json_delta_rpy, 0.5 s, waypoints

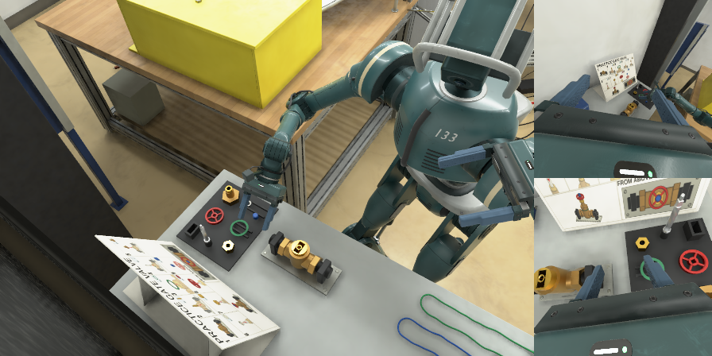R 532 -151 91, 63 34 -70, 48 -88 0, 70. L 297 224 497, 85 -46 -26, -48 -88 -3, 110. Base. Camera 716 440 1077, -23 -56 -79, -87 49 -10

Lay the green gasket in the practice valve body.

{"right": {"position": {"x": 23.7, "y": -53.6, "z": -41.9}, "rotation": {"roll": -2.2, "pitch": 2.9, "yaw": -4.2}}, "left": {"position": {"x": 0.1, "y": 0.0, "z": 0.0}}, "base": {"forward": -0.1, "left": 0.0, "turn_left": 0.0}}
